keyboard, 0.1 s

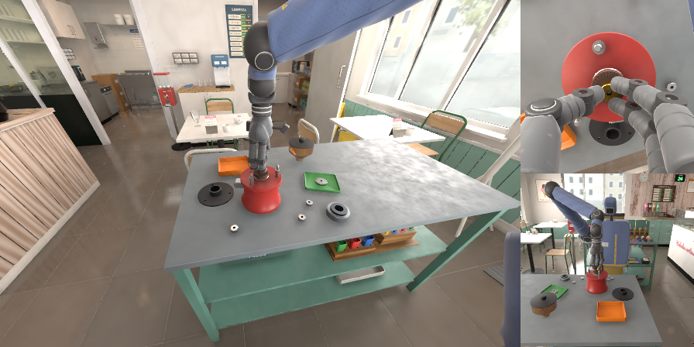R 3 328 530, 0 100 0, -32 0 -95, 6, tips 0 -15 176, 15 13 178, -15 13 178. Camera 1336, 0 57 82, 100 0 0

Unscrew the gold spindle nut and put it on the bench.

> a1 q11 x6
